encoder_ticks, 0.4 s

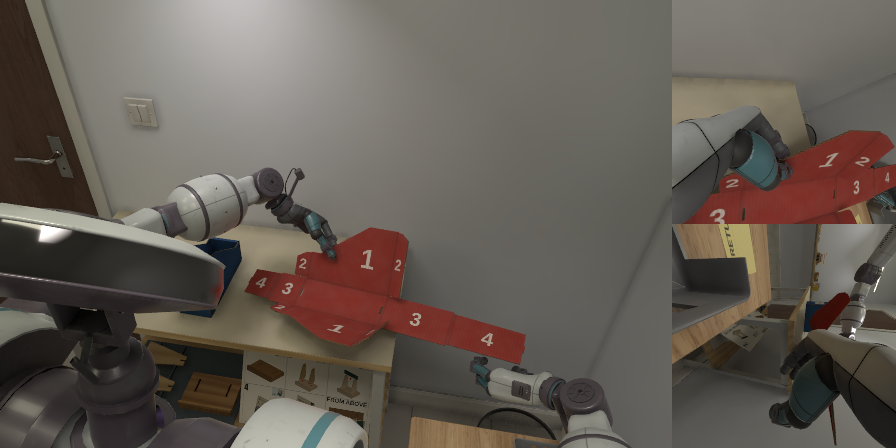R joints 25 50 -17 84 114 -51 -145, 705 -399 848, 82 20 -54, -23 97 1, 55, tips 22 21 153, 29 95 155, 6 96 154. L joints 81 28 -74 54 111 -64 39, 838 66 962, -49 -75 -46, -76 11 64, 0, tips 22 -47 152, 30 -63 154, 6 -65 154. Torso joints 542. Base. Camera -171 -313 1913, 74 27 -62, 34 -94 0
2327,2619,1849,2999,3344,1471,396,55,22,21,153,29,95,155,6,96,154,2964,2367,1204,2659,3308,1317,2493,0,22,-47,152,30,-63,154,6,-65,154,542,0,0,2048

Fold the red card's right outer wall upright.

2365,2626,1820,2994,3322,1468,491,55,22,20,153,29,95,155,6,96,154,2941,2365,1197,2671,3261,1377,2485,0,26,-78,138,28,-40,143,6,-56,149,542,0,0,2048
